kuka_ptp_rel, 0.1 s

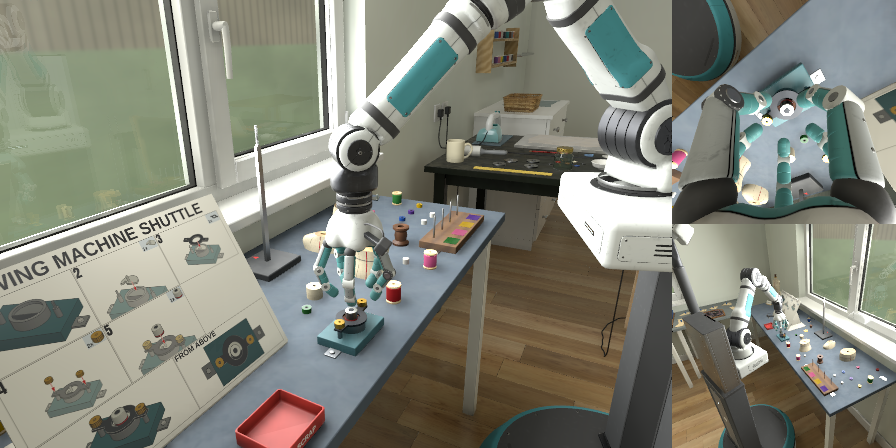R joints -24 34 101 0 44 42, 561 221 101, 1 0 -100, 95 -31 1, 59, tips 0 -37 147, 36 -12 146, 22 31 146, -22 30 146, -36 -11 146. Torso joints 637. Base. Camera 432 965 506, 20 -92 -35, -98 -20 -3

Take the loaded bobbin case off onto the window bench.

PTP_REL {A1 0.01, A2 0.53, A3 -0.25, A4 -0.04, A5 -0.21, A6 0.28}
GRIP(40.3)
SET_thumb({thumb_x 0.0, thumb_y 3.2, thumb_z 0.0})
SET_index({index_x -3.1, index_y 0.7, index_z 0.0})
SET_middle({middle_x -1.6, middle_y -2.7, middle_z 0.0})
SET_ring({ring_x 2.1, ring_y -3.0, ring_z 0.0})
SET_little({little_x 3.1, little_y 0.7, little_z 0.0})
